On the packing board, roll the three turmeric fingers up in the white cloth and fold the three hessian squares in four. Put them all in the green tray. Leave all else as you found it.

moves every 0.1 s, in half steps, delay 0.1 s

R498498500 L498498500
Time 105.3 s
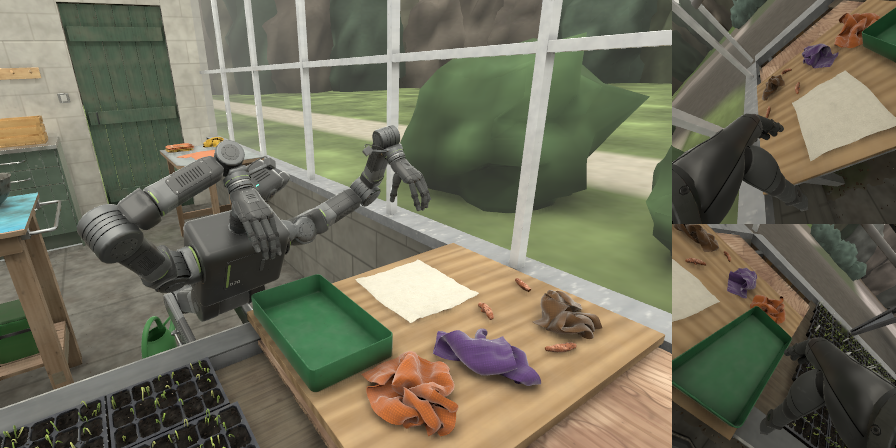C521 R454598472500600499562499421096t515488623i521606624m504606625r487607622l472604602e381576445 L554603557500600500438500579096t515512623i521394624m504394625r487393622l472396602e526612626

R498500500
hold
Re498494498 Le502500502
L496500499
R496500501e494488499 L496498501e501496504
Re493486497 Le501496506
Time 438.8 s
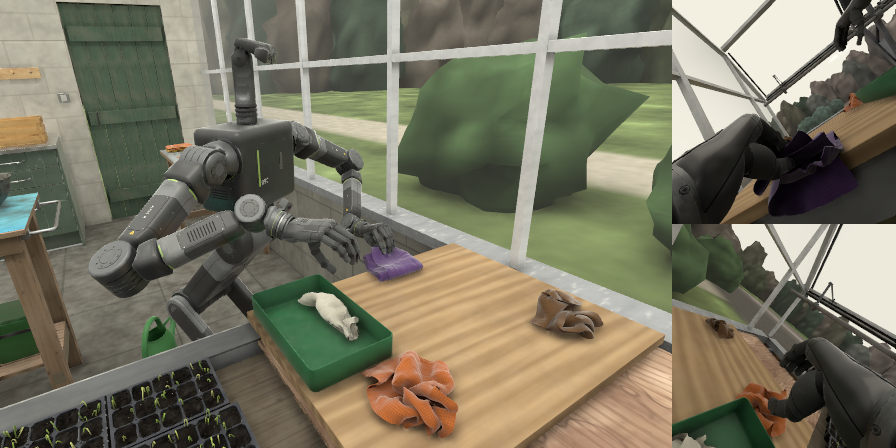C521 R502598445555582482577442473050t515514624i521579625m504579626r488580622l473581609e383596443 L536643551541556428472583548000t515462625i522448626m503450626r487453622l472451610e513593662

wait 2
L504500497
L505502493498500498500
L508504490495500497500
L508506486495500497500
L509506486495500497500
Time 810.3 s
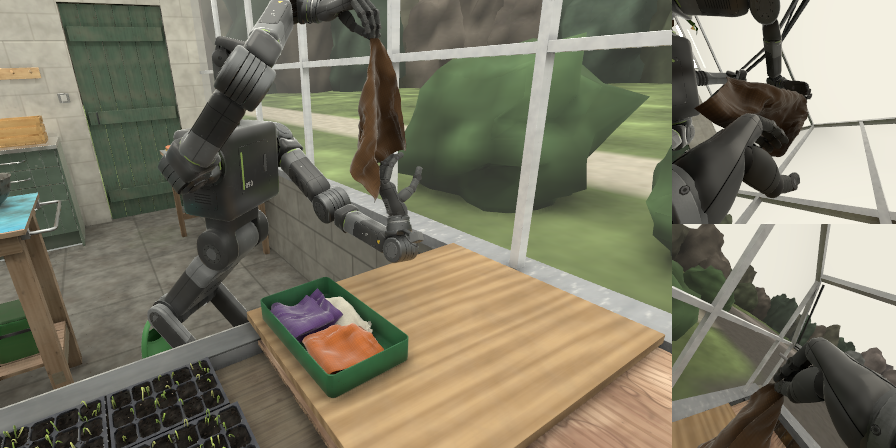C521 R525482512565574484569433473000t514540625i522550626m503551625r488547622l473549609e457504461 L547559508555428543580560499048t515485624i521422626m504422625r487421622l473419609e495600550

L498480502e512502512
L499478504e508500511
L498476502e508500509
L498478502e507498507
L498484502e507498507
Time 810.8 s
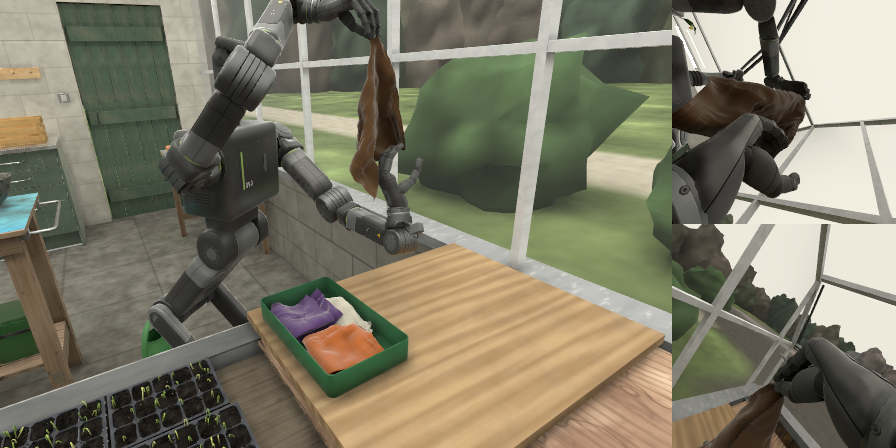C521 R525483512565574484569433473000t514540625i522550626m503551625r488547622l473549609e457504461 L547554508555428543580560499048t515485624i521422626m504422625r487421622l473419609e498600553

L498488502e507496505
L498492502
hold
hold
hold
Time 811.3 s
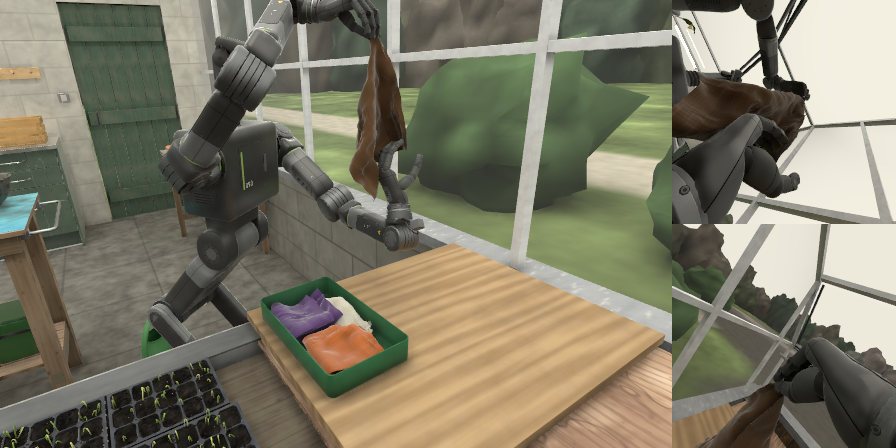C521 R525482512565574484569433473000t514540625i522550626m503551625r488547622l473549609e457504461 L547553508555428543580560499048t515485624i521422626m504422625r487421622l473419609e498600553

hold
hold
L498500502
hold
hold
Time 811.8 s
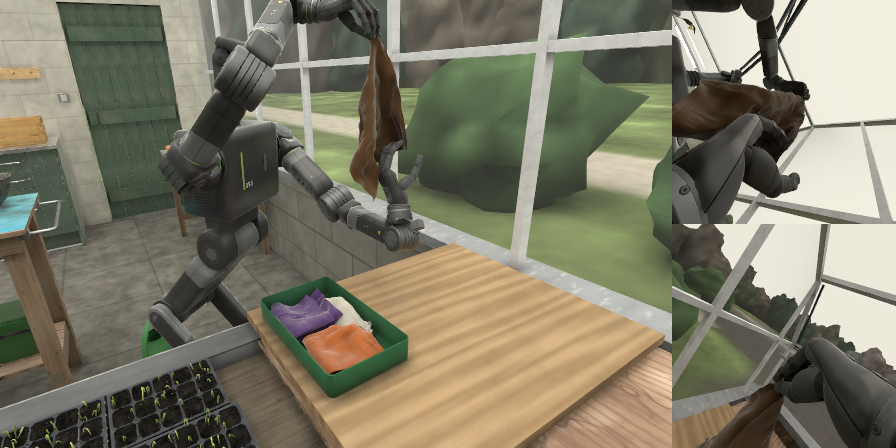C521 R525482512565574484569433473000t514540625i522550626m503551625r488547622l473549609e457504461 L547553508555428543580560499048t515485624i521422626m504422625r487421622l473419609e498600553

hold
hold
L496496503t500497500i500503500m500503500r500503500l500502500
L496492503t500495500i500505500m500505500r500506500l500505500
L499492504i500505500m500505500e510498508
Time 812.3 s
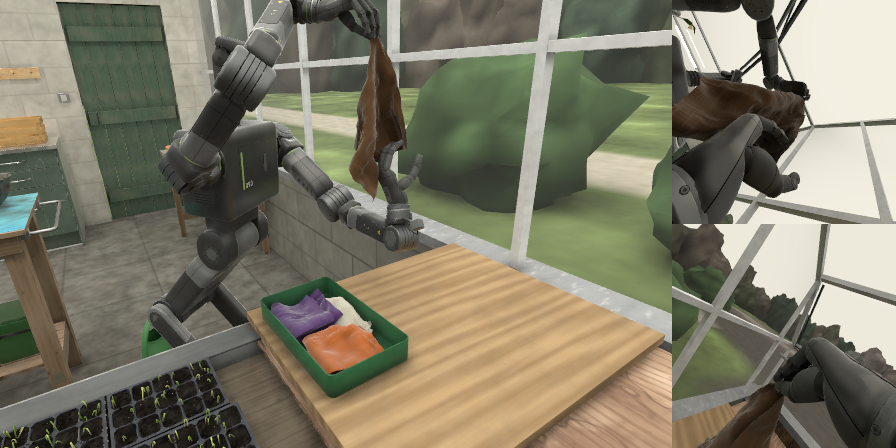C521 R525482512565574484569433473000t514540625i522550626m503551625r488547622l473549609e457504461 L546552508555428543580560499042t515482624i521425626m504425625r487424622l473421609e498600554

L499492504t500496500i500506500m500505500r500506500l500504500e512496510
L497490505t500497500i500506500m500505500r500506500l500505500e510496508
L496490503t500497500i500506500m500505500r500506500e505496507
L496492503t500497500i500506500m500505500r500506500l500505500e507498507
L499492504t500496500i500506500m500505500r500506500l500505500e507498507
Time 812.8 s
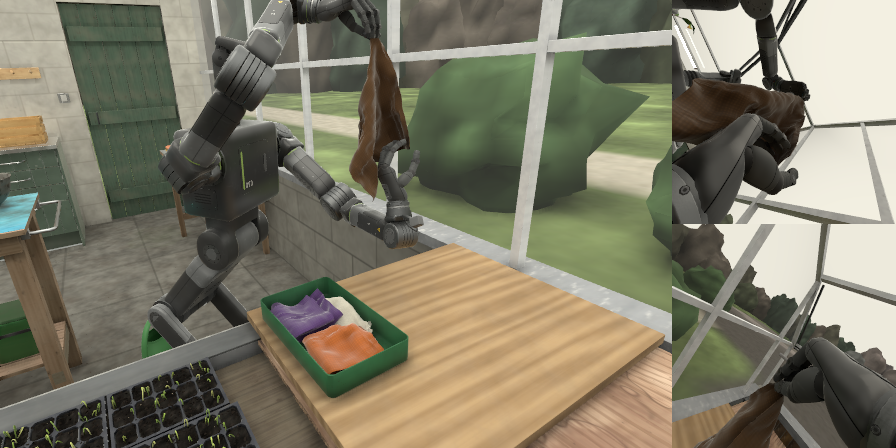C521 R525483512565574484569433473000t514540625i522550626m503551625r488547622l473549609e457504461 L546551508555428543580560499029t515477624i521434626m504433625r487433622l473429609e501599556

L498490502t500496500i500506500m500505500r500506500l500505500e507496507
L496490503t500496500i500506500m500505500r500506500l500505500e507494507
L496492503t500496500i500506500m500505500r500506499l500505500e507496507
L499492504t500496500i500506500m500505500r500506499l500505500e507496507
L497492505t500496500i500506500m500505500r500506500l500505500e507496507
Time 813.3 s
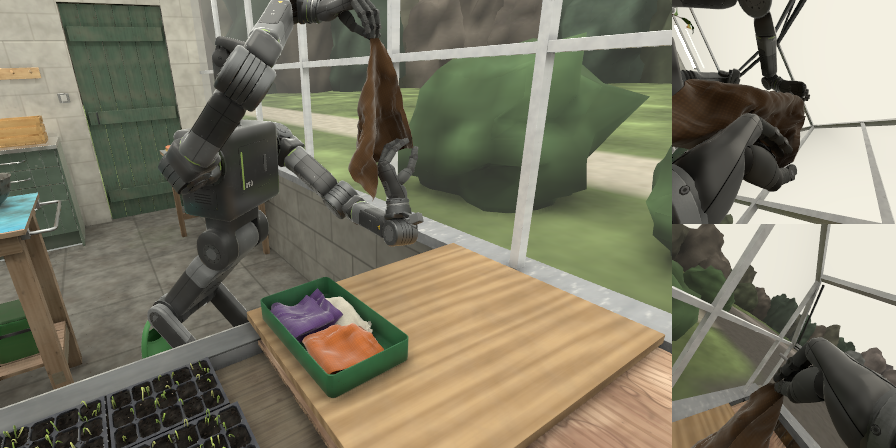C521 R525483512565574484569433473000t514540625i522550626m503551625r488547622l473549609e457504461 L546549509555428543580560499014t515471624i521443626m504441625r487443621l472437609e503598558

L496490503t500495500i500507499m500505500r500505500l500505500e507494505
Lt500495500i500507499m500505500r500505500l500505500
Lt500495500i500506499m500505500r500505500l500505500
Lt500495500m500505500r500505500l500505500
Lt499495500m500505500l500505500
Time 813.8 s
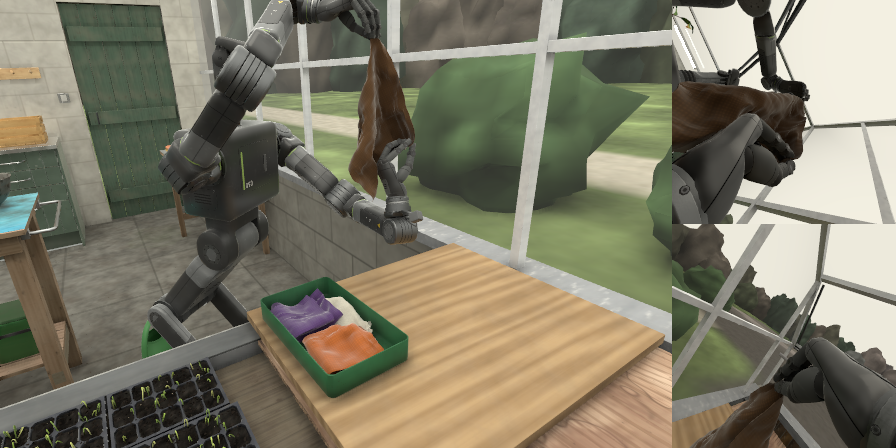C521 R525482512565574484569433473000t514540625i522550626m503551625r488547622l473549609e457504461 L546548509555428543580560499000t515465625i521451625m504448626r487451622l472445609e504598558

Lt500494500m500505500l500506500
Lt500493499
Lt500492499
Lt500493499i500501500m500502499
Lt501491497i499504498m500503498
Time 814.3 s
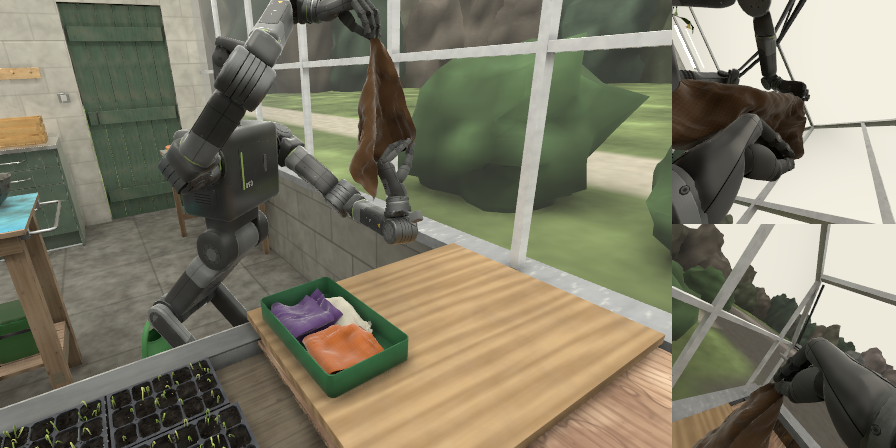C521 R525482512565574484569433473000t514540625i522550626m503551625r488547622l473549609e457504461 L546548509555428543580560499000t515462626i521449626m504452626r487453622l472451609e504598558

Lt501487495i499508497m501505497
Lt501486495
hold
hold
hold
hold
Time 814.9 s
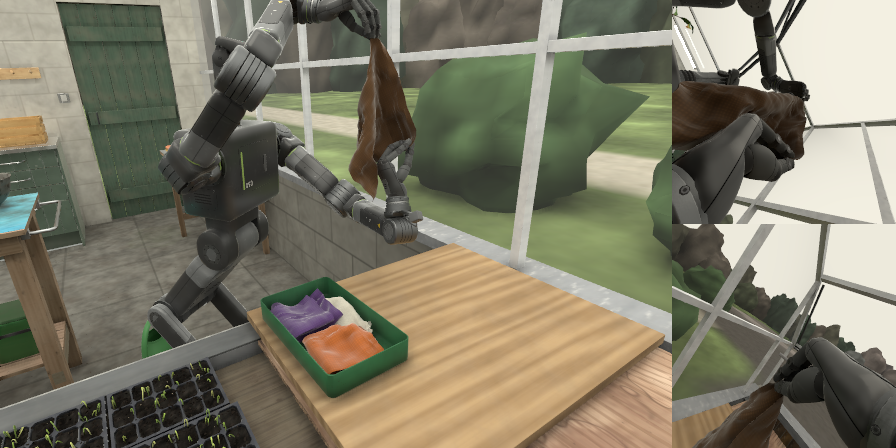C521 R525482512565574484569433473000t514540625i522550626m503551625r488547622l473549609e457504461 L546548509555428543580560499000t515462625i521452625m504452626r487453622l472451609e504598558

hold
hold
hold
R500500498 L499494506502504502500
R498502490500502500500 L502492508507508503500e512510528
R499504484 L502492512509512506500e518512541
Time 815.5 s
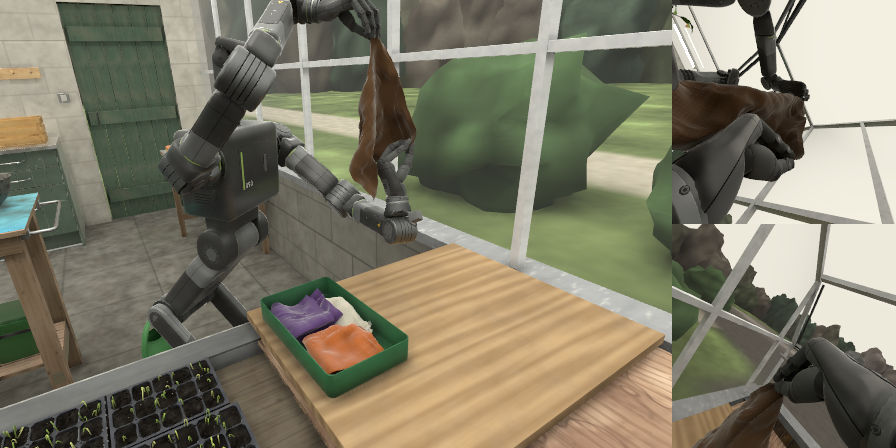C521 R525483511565574483569433473000t514540625i522550626m503551625r488547622l473549609e457504461 L546548509556428541579561498000t515462625i521452625m504452626r487453622l472451609e505599561

R500504480 L503490514510516508500e522512551
R502506477500502500500 L501488514512518508500e525510554
R502506477 L501488514512518508500e521510553
R502504477 L503488514512518508500
R502504477500502500500 L503488514512518510500
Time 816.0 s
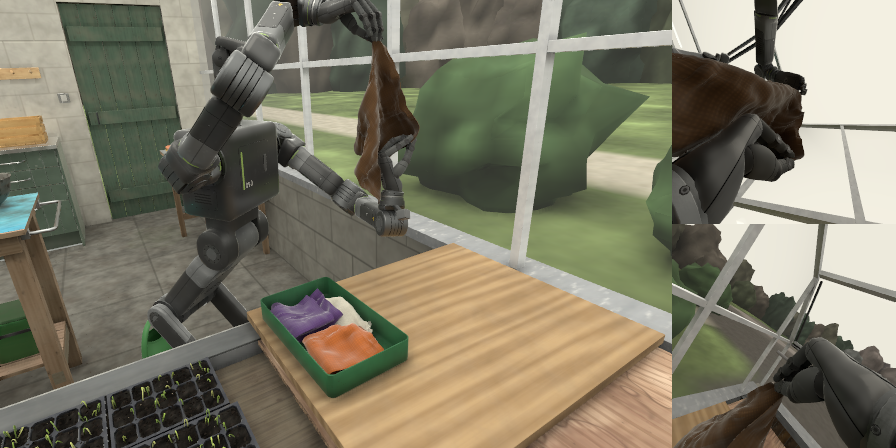C521 R526485505565574483569433472000t514540625i522550626m503551625r488547622l473549609e455507456 L548545511567430524574567493000t515462625i521452625m504452626r487453622l472451609e511602575

R499506476 L503488514512518508500
R499506476500502500500 L501488514512518508500
R501506475 L502486512514520508500
R502506477500502500500 L503486514512520508500
R502504477 L503488514512518508500e502510540
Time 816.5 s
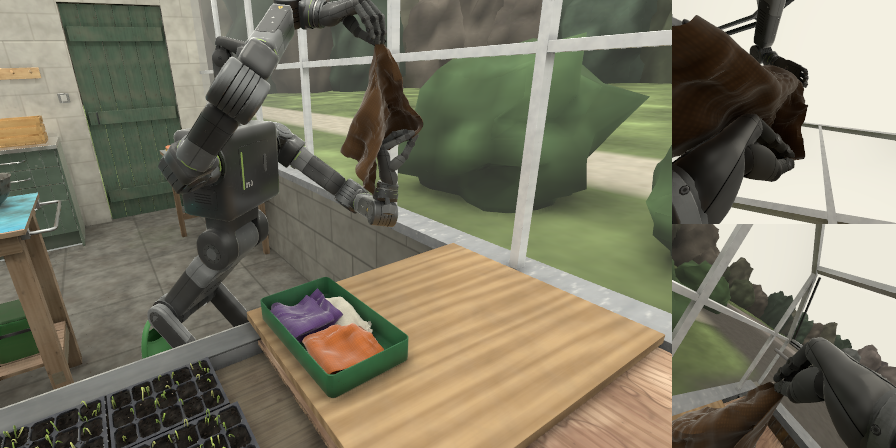C521 R527487497564574482568433470000t514540625i522550626m503551625r488547622l473549609e454510451 L549542514575434503566574489000t515462625i521452625m504452626r487453622l472451609e513604588

R502504477500502500500 L501488514512518508500e499510539
R499506476 L500488512512518510500
R500508478 L500488512512518510500
R502508477500502500500 L500490510512518508500
R502508479 L498490511512518508500
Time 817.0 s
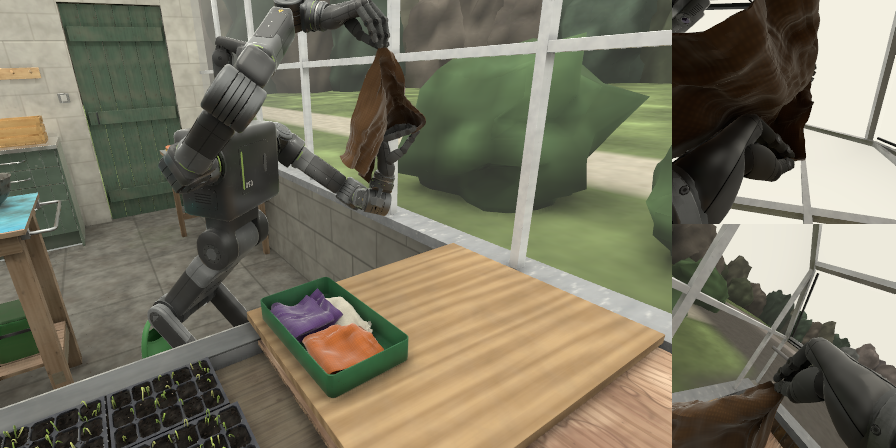C521 R528489491564574481568433469000t514540625i522550626m503551625r488547622l473549609e453513447 L550540516580442483557581488000t515462625i521452625m504452626r487453622l472451609e514605599

R502510477500502500500 L498490511510516510500
R502512477 L498490509509514515500
R503514475 L495488507507510517500
R503516475500500502500 L493490507508508519500
R503518475e488514482 L493492505508508521500
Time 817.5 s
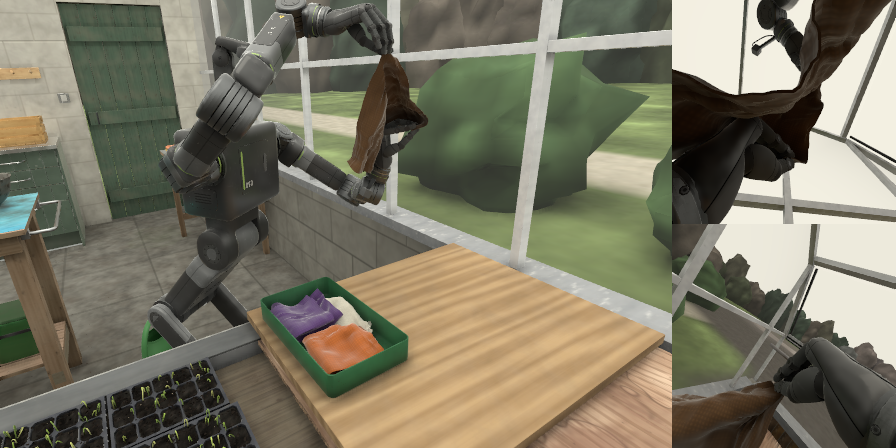C521 R530493484564574480568434469000t514540625i522550626m503551625r488547622l473549609e451518442 L550538518583455468544589488000t515462625i521452625m504452626r487453622l472451609e513606606

R506520476500500502500e488514482 L493490505506508521500
R506520476500500502500 L491490504506510519500
R504522477 L491492504506510519500
R504522477500500502500 L491494504506508521500
R506520476 L491492504506508521500
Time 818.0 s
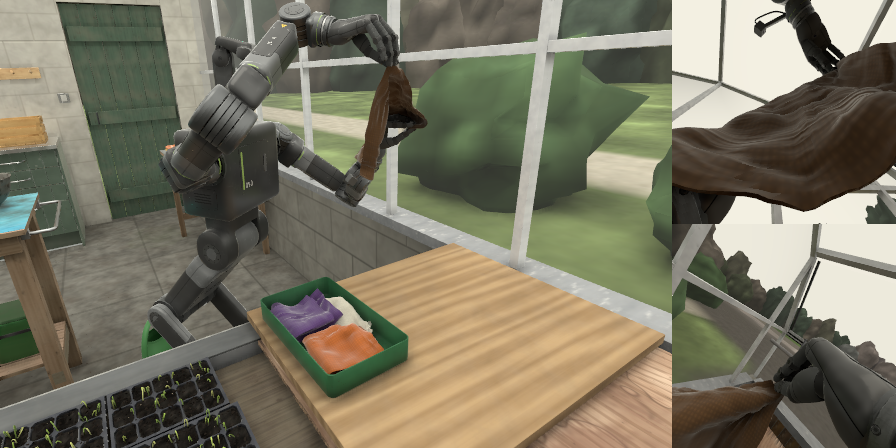C521 R531499477562576481569435468000t514540625i522550626m503551625r488547622l473549609e449522437 L549538518587474458524597491000t515462625i521452625m504452626r487453622l472451609e512607608

R506520476500500502500 L488492502506508521500
R506522478500500502500 L490494502506508521500
R506522478500500502500 L490494502506508519500e511484506
R506522476500500502500 L491494504506508521500
R504520479500500502500 L491496504506508521500
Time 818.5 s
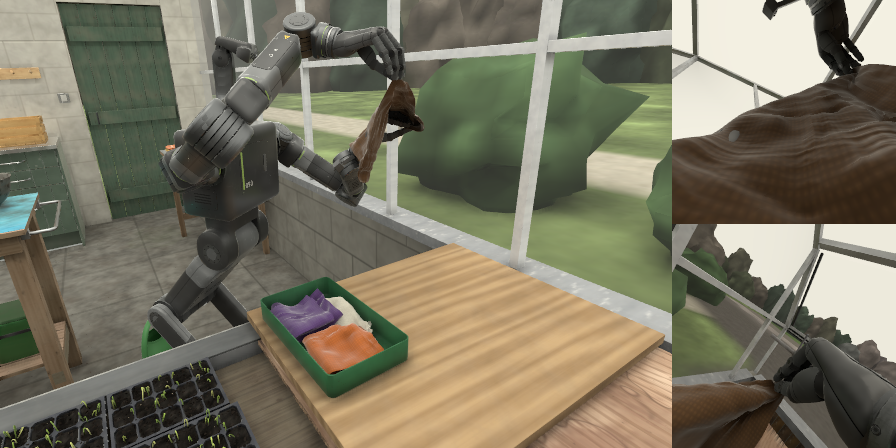C521 R534506471561577481570437468000t514540625i522550626m503551625r488547622l473549609e447528434 L546537518587494450504600496000t515462625i521452625m504452626r487453622l472451609e514604609

R504522479500500502500 L490498502506510521500
R504522481500500502500 L490498502508510521500
R504524481500498502500 L490498502506508521500
R505524483501496504500 L492500500504506522500
R506526487501494504500 L492500500502504522500
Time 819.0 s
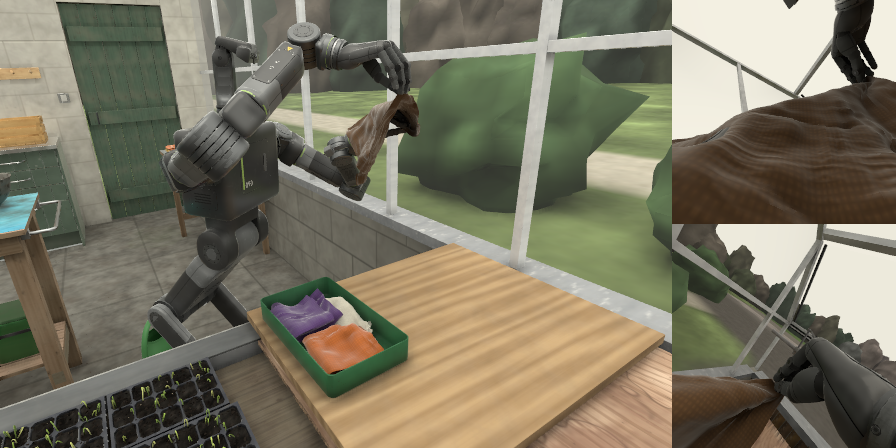C521 R536513465559579482572438469000t514540625i522550626m503551625r488547622l473549609e445533430 L544538518581515444484599502000t515462625i521451625m504452626r487453622l472451609e516601608

R504526489499492504500 L492500500500502522500
R504528489499490504500 L492502500498502523500
R504528491499490504500e485516487 L492502500499502525500e510488480
R505530493501490504500 L494502501501502524500
R503528495501490504500 L494502501500502522500
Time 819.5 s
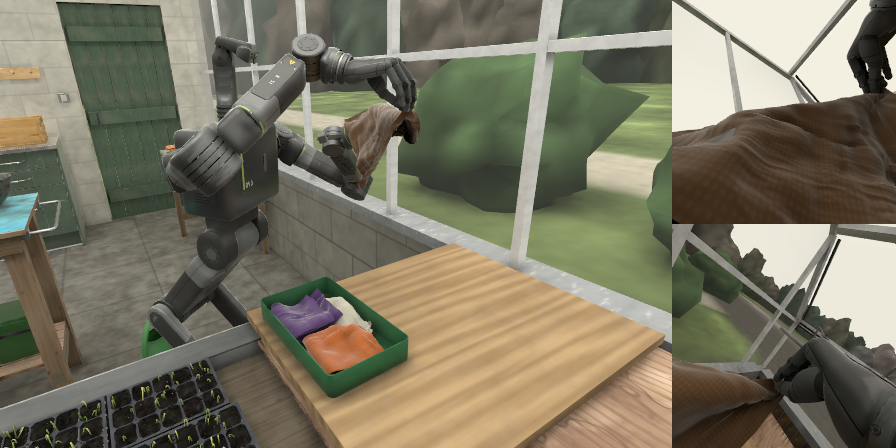C521 R537521461557581486577442475000t514540625i522550626m503551625r488547622l473549609e442538427 L542540517575532442463593503000t515461625i521451625m504452626r487453622l472451609e519598603

R505528493499490504500 L494504499498502523500
R505530493499490504500 L494504499499502525500
R505530493499490504500 L494506499501502524500
R505530493499490504500 L494506499500502522500
R505528493501490504500 L494506501498502523500
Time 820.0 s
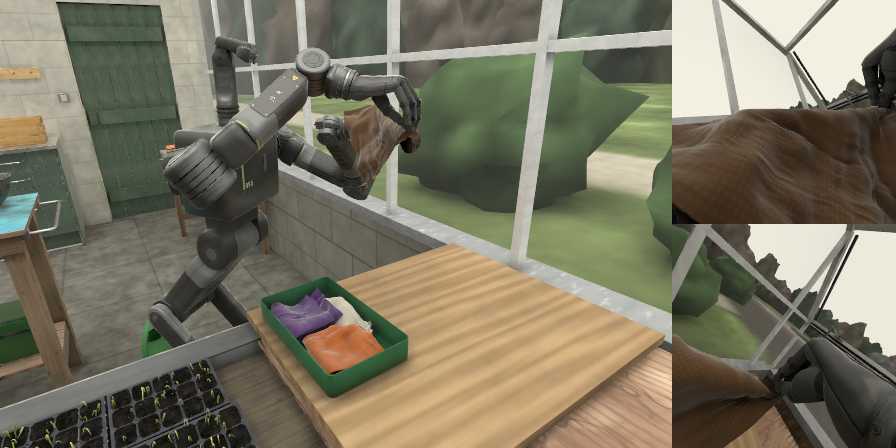C521 R539530459555583491582445483000t514540625i522550626m503551625r488547622l473549609e439543425 L541542516564547440443582504000t515461625i521451625m504452626r487453622l472451609e519597596

R505528495501490504500 L494506501498502523500
R505528495499490504500 L496506499501502524500
R505530493499490504500 L496508499501502524500e502490481
R505530493499492504500 L496508501498502523500e504490487
R505530493499492506500 L494506501498502523500e506486491
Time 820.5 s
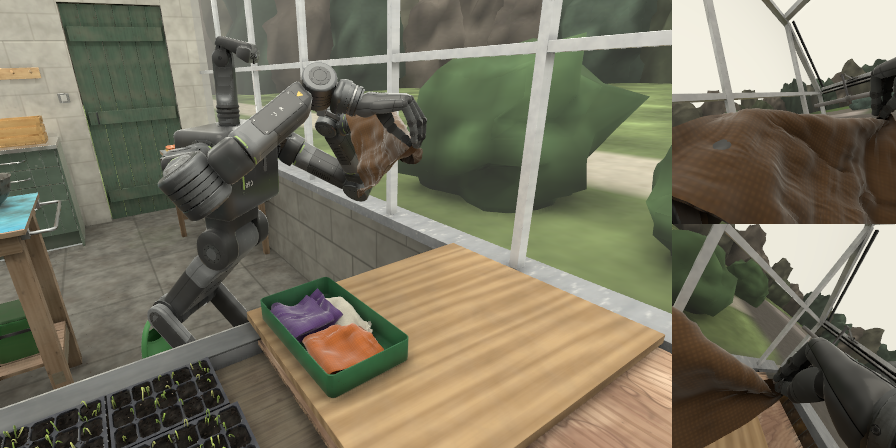C521 R541539457551586496585448491000t513540625i522550626m503551625r488547622l473549609e437548423 L539545515551560438426567504000t515461625i521451625m504452626r487453622l472451609e519595590

R505530495499490506500 L494506501499502525500
R505528495501490504500 L496506501501502524500
R505528495501490504500 L496508499500502522500e507488495
R503520495498492502500 L496506499499502516500e511482506
R502514498 L498502502498502513500e510486510
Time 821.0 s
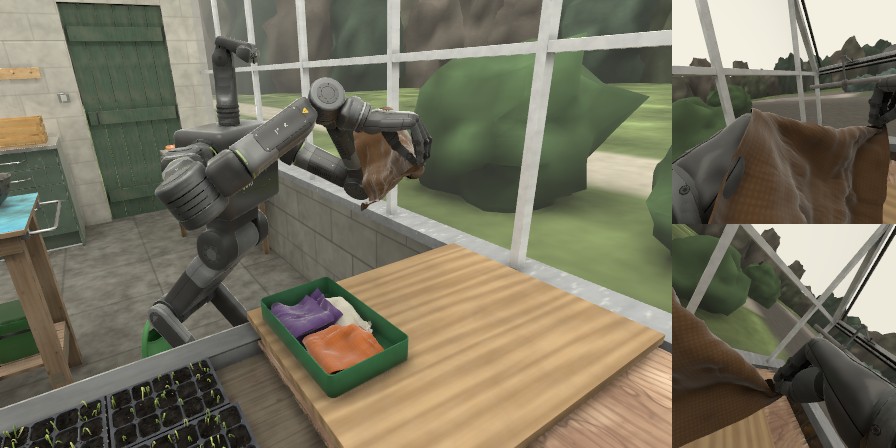C521 R542547455547588500588453499000t513540625i522550626m503551625r488547622l473549609e436552422 L538548514536569437414550505000t515461625i521451625m504452626r487453622l472451609e521591588

R500504502500498500500 L499500504
hold
hold
hold
L498498502
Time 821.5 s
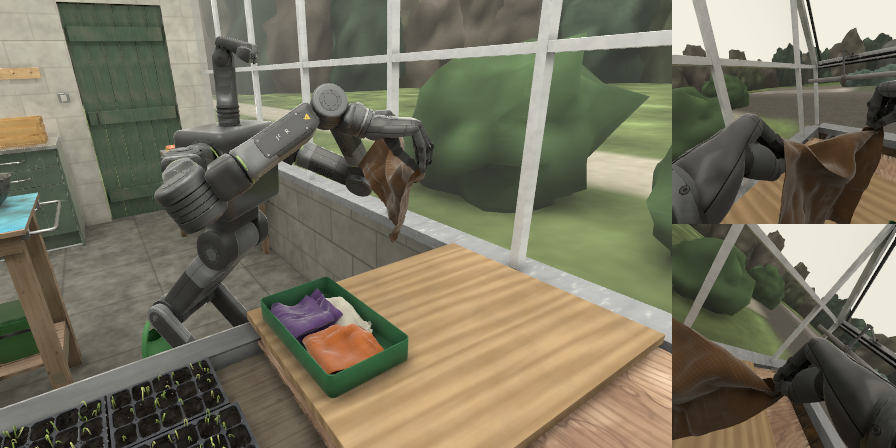C521 R543549454547588500588453500000t513540625i522550626m503551625r488547622l473549609e435552422 L537549514533570436412547506000t515461625i521451625m504452626r487453622l472451609e522590588

R498498502
R496498501 L498498500 B500500502
R493498497500502500500 L497498496 B500499504
R491496496 L495498495500502500500 B500499506
R488498492500502500500e491492498 L495498493500504500500 B500499507
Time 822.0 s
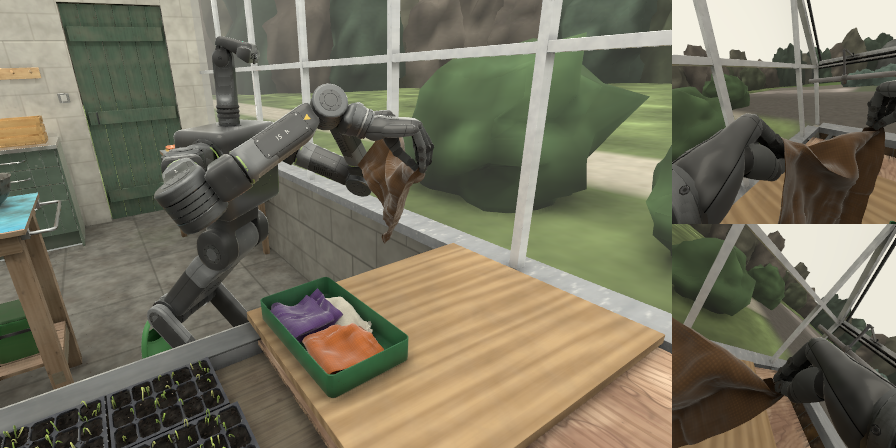C521 R543549455547588500588453500000t513540625i522550626m503551625r488547622l473549609e436552422 L538549514533570436412547505000t515461625i521451625m504452626r487453622l472451609e521590589

R486498491500504500500 L494498491500504500500 B500498508
R486496489500506500500 L494498491500504500500 B500498510
R483498485 L493498487500506500500 B500498512
R480498483498506500500 L495496485500506500500 B500498514
R480496483498506500500 L495498483500506500500 B500497515
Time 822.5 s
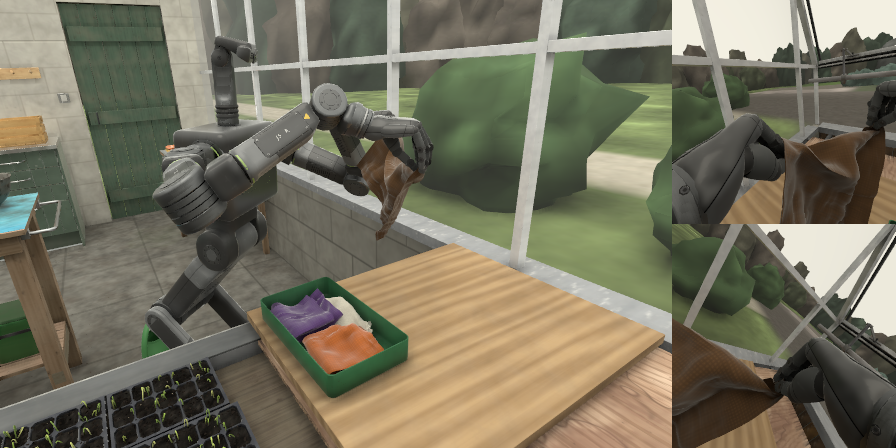C521 R542549454547588501588453500000t513540625i522550626m503551625r488547622l473549609e436552419 L537549514533570436412547506000t515461625i521451625m504452626r487453622l472451609e519590590

R478496482500506500500 L492498481500506500500 B500497516
R475496478500508500500 L490498480500508500500 B500497518
R475498478500508500500 L490496480498508498500 B500497519
R475498476500508500500 L492498479498508498500 B500496520
R473498477500508500500 L491498477500508500500 B500496520
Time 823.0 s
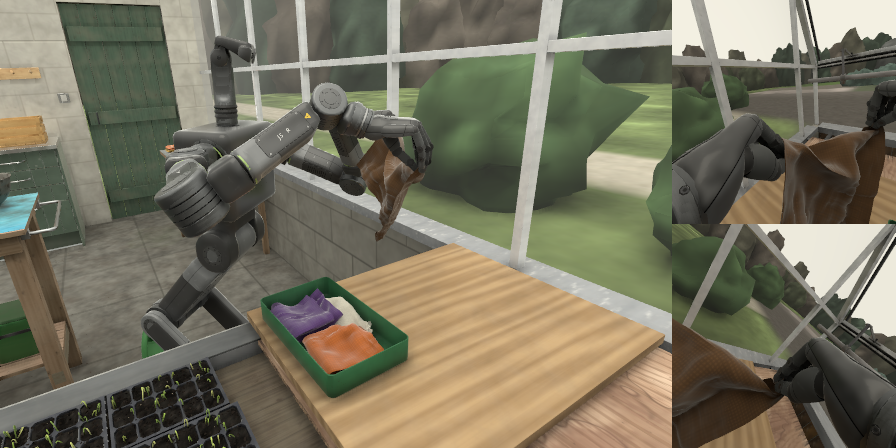C521 R543549454547588500588453500000t513540625i522550626m503551625r488547622l473549609e438552417 L537548514533570436412547506000t515461625i521451625m504452626r487453622l472451609e515590591

R470498473500508500500 L489498476500508500500 B500496521
R468498472498510500500 L489498474500510500500 B500496522
R468496474498510500500 L491498473500510500500 B500496524
R468496474500510500500 L489498474500510500500 B500496524
R470498471500510500500 L489498474500510500500 B500496523
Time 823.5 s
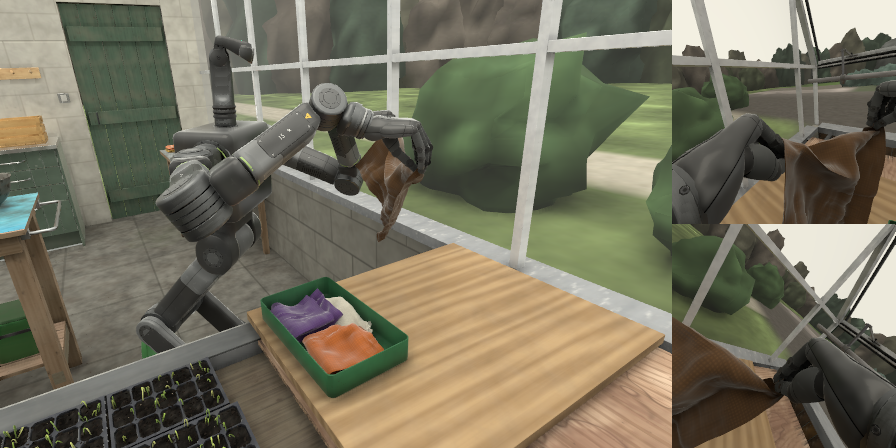C521 R542549454547588500588453500000t513540625i522550626m503551625r488547622l473549609e440553413 L537549514533570436412547506000t515461625i521451625m504452626r487453622l472451609e510590593

R468498472500510502500 L488498472498510500500 B500496523
R468496470500510502500 L488496472498510500500e502494487 B500496524
R468496472500508500500 L488498472500510500500 B500496525
R468496472500508500500 L489498474500510500500 B500495524
R468498472500510500500 L489496474500510500500 B500495523
